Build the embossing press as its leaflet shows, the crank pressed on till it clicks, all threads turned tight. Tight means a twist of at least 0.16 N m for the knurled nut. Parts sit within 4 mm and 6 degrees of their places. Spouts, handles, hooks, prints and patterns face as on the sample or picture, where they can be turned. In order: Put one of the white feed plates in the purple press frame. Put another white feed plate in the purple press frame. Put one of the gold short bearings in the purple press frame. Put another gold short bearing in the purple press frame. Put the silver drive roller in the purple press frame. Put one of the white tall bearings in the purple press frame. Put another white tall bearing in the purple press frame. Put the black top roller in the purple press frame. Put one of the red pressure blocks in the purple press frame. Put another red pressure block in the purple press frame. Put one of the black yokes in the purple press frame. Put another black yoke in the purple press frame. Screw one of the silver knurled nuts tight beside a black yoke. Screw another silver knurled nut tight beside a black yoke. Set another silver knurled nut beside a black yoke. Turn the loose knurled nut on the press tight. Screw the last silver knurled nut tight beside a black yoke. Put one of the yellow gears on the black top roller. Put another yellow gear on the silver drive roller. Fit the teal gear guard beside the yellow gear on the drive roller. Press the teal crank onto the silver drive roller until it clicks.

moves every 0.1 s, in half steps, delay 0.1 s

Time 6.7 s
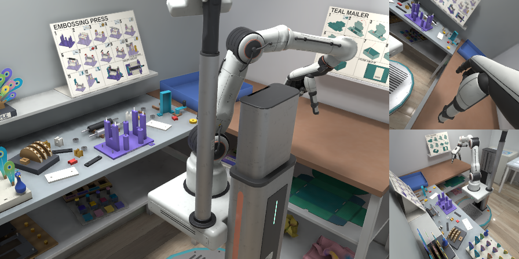C527 R612674636500600499426501568099t521484675i521647676m509562605r486557594l470555585e546597577

R432502515483506492500t500512501i500483501
R408502520478510490500t500513500i500487500
R393502524474512490500t500512500i500487500
R391504525472512491500t500512500i500487500
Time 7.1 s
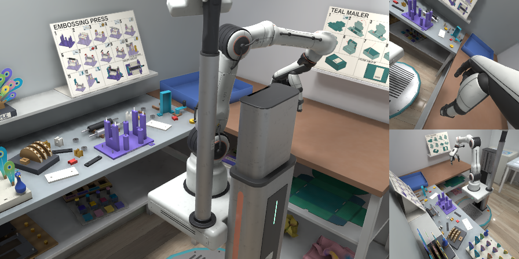C527 R597675639505599484431515571072t522500677i522625678m509562605r486557594l470555585e536594575

R386506525471512489500t500513500i500487495
R390504523475512487500t500512500i500494499
R392504523481514487500t500510500i500496495
R389506522487516486500t500509494i500498496
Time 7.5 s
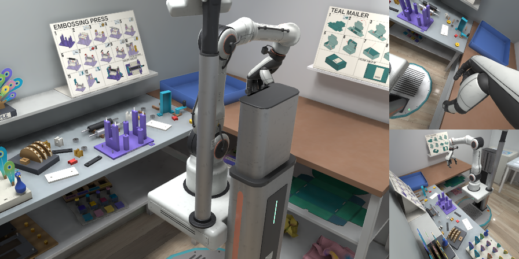C527 R574676643512592463440537571050t522516677i521612676m509562605r486557594l470555585e524593570

R390504519493514485500t500506498i500495498r500500499l500501499
R391504516499514483500t500512500i501486496m500500496r500501497l500501497
R389504517503516483500t500497503i500501499m500501500r499500500l501500500
R389504517504516485500t500497499m500500501r500500501
